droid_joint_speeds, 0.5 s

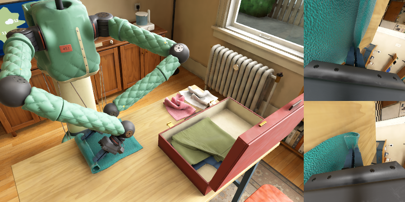R joints 96 15 -129 95 -98 108 -101, 718 -152 31, 0 -84 -54, 0 -54 84, 4. L joints 84 29 -117 117 57 -10 106, 553 -151 30, -1 -84 -55, 0 -55 84, 4. Torso joints 647. Base. Camera 1415 -302 939, -64 44 -63, 56 83 1

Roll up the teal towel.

[0.02, 0.03, 0.02, 0.02, 0.01, -0.02, 0.01, 0.79, 0.03, -0.01, 0.01, 0.02, 0.02, -0.06, 0.01, 0.79, 0.000, 0.000, 0.000, 0.000]
